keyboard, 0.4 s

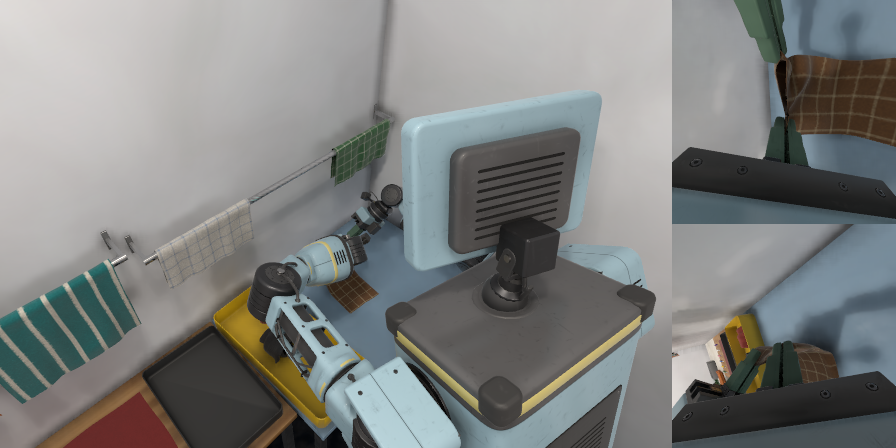R 57 977 930, -68 69 -25, 54 70 46, 2. L -2 981 859, -30 77 57, 35 64 -68, 2. Base. Camera 1099, 2 70 72, 100 -2 0

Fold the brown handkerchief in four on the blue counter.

R> d6 f9 s7 L> d5 f8 s7 z2
